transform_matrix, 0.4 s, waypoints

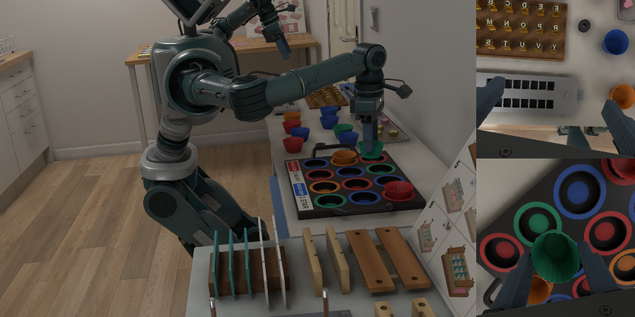R 465 -401 955, 1 0 -100, -42 -91 0, 50. L 336 299 1069, 37 -7 -93, -16 -99 1, 110. Base. Camera 174 -1610 1403, -3 94 -35, 100 -1 -10
right matrix: 0.907 -0.420 0.009 0.465 -0.420 -0.908 0.000 -0.401 0.008 -0.004 -1.000 0.955; gripper: 0.050
left matrix: 0.915 -0.159 0.371 0.336 -0.144 -0.987 -0.066 0.299 0.377 0.007 -0.926 1.069; gripper: 0.110
base: 0.000 0.000 0.000

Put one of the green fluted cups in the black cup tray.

right matrix: 0.739 -0.674 0.000 0.359 -0.674 -0.739 -0.003 -0.517 0.002 0.002 -1.000 0.951; gripper: 0.048
